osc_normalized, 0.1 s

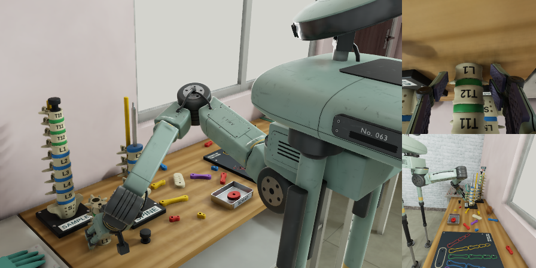R 611 275 30, 64 -9 -77, 13 99 0, 65. Base. Camera -213 674 720, 68 -62 -39, -66 -75 3

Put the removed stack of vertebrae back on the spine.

[0.016, -0.004, -0.001, 0.000, 0.000, 0.000, -0.09, 0.000, 0.000, 0.000]
